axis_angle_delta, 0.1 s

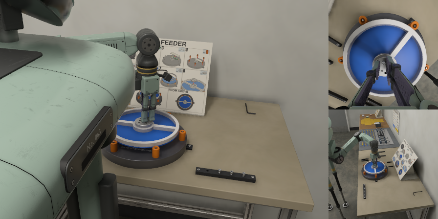R 633 -107 103, 0 0 -100, -82 -58 0, 16. Base. Camera -261 -306 589, 88 14 -45, 17 -98 4

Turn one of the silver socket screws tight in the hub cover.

position: -0.2 -0.3 0.0; rotation: 0.00 0.00 1.00 28.7
base: 0.0 0.0 0.0
